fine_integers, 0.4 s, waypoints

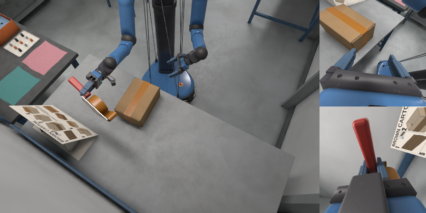R 684 -419 375, 86 -50 8, -8 -29 -95, 26. L 411 25 177, 3 -81 -59, -100 -4 0, 94. Base. Camera 1181 3 1239, -43 -4 -90, 1 100 -5
68379,-41855,37473,-11409,14351,-18425,2626,41142,2517,17677,16941,-16254,8648,9400,0,0,0

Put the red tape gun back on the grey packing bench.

70829,-41451,29671,-11706,18756,-13826,38,41094,2539,17719,16936,-16257,8654,9400,1,-5,0
